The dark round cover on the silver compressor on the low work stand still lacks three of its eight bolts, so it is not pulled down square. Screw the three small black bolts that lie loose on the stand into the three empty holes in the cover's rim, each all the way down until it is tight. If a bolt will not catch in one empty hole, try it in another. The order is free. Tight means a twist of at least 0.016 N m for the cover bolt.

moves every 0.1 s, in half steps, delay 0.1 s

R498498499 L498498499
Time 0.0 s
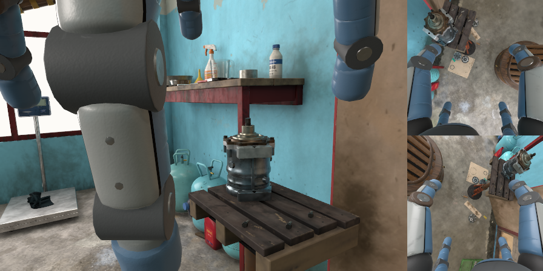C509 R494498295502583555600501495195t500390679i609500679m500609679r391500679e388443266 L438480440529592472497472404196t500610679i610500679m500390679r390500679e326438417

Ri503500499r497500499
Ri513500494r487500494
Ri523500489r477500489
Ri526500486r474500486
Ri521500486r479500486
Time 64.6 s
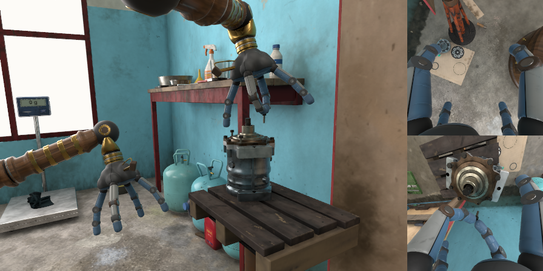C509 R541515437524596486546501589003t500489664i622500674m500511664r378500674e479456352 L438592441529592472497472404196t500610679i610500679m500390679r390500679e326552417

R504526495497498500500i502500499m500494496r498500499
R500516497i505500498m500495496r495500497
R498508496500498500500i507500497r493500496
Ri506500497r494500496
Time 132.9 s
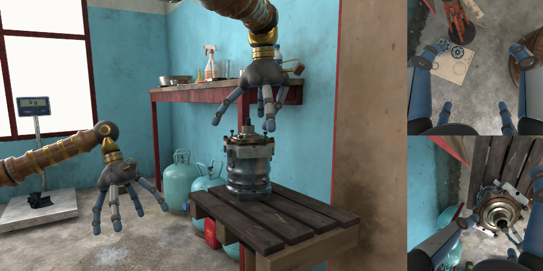C509 R541522435503600503400503504121t500500678i641500660m500640660r360500661e486455342 L438592441529591472497472404196t500610679i610500679m500390679r390500679e326552417

R497502497500430497500
R498510496500470500500
R500510497502520501500e494500510
R498506496502566501500e495498509
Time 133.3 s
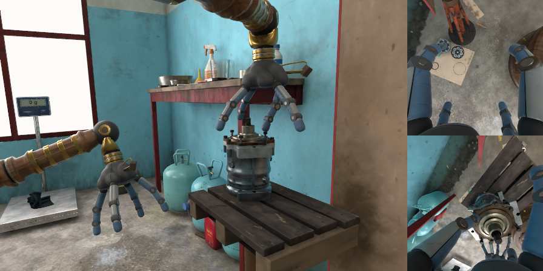C509 R541523435503600503406504465120t500501678i641500660m500640660r360500661e487455342 L438592441529591472497472404196t500610679i610500679m500390679r390500679e326552417

R497506497503590503500e493512512
R498504496503598503500
R498506496502598504500
R497506497502598504500
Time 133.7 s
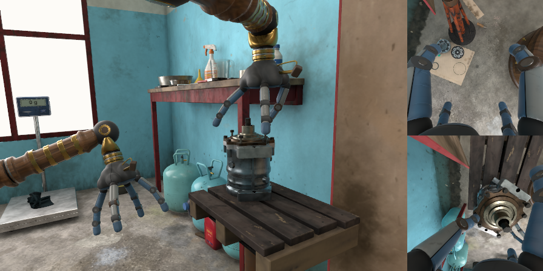C509 R541523435504600503405503530119t500502677i641500660m500640660r360500661e486456342 L438592441529591472497472404196t500610679i610500679m500390679r390500679e326552417

R497504497503598503500
R497504497503598503500
R498504496505596504500
R497504497505596504500
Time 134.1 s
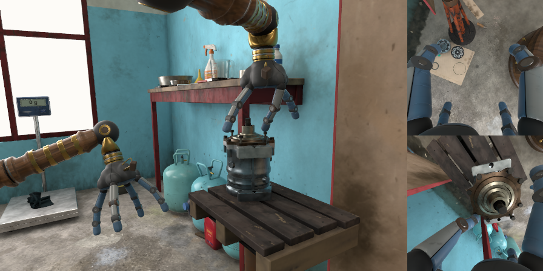C509 R541523435503600503450499587119t500502677i641500660m500640660r360500661e485458344 L438592441529591472497472404196t500610679i610500679m500390679r390500679e326552417

R498504496502598504500
R497504497502598504500e490498515
R497504497503596503500
R498504496503596503500
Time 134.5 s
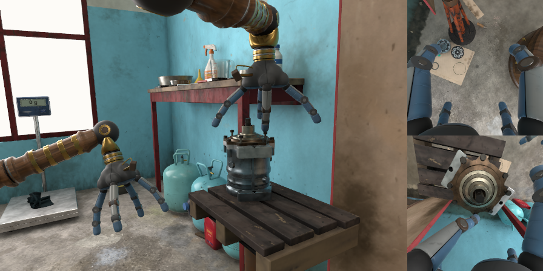C509 R541523435503600502512497599118t500502677i641500660m500640660r360500661e484459344 L438592441529591472497472404196t500610679i610500679m500390679r390500679e326552417

R498504496503598503500
R498504496503598503500
R498504496503596503500e496500507
R498504496503596505500
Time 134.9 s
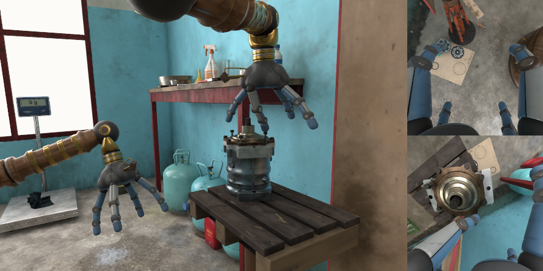C509 R541524435503600503575496566118t500502677i641500660m500640660r360500661e484460344 L438592441529591472497472404196t500610679i610500679m500390679r390500679e326552417

R498504496505598504500
R497504497503598503500
R498504496502596504500
R498504496502596504500
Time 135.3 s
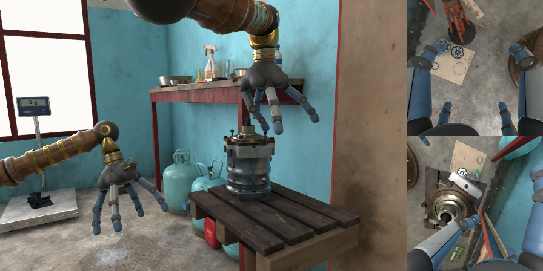C509 R541524435502600503599498490117t500503677i641500660m500640660r360500661e484461344 L438592441529591472497472404196t500610679i610500679m500390679r390500679e326551417

R498504496503598503500e497504503
R498504496503598503500
R498502496503598503500
R497504497503596503500
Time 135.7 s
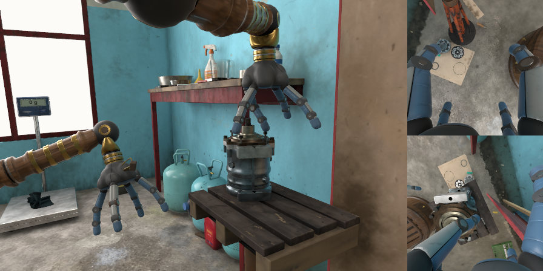C509 R541524435502600503567501426117t500503677i641500660m500640660r360500661e483462345 L438592441529591472497472404196t500610679i610500679m500390679r390500679e326551417

R497504497503584503500
R498504496502548501500
R498504496500516500500
hold
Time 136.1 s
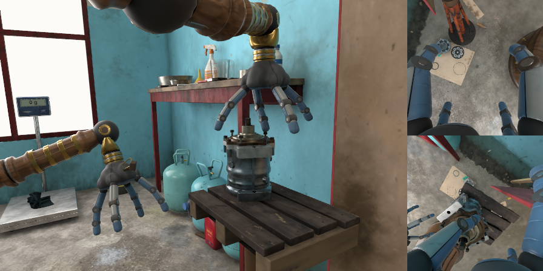C509 R541524435503600503525503403117t500503677i641500660m500640660r360500661e483464345 L438592441529591472497472404196t500610679i610500679m500390679r390500679e326551417

hold
R497496497
R497490497500494500500e501486498
R497490497500460500500e504480498
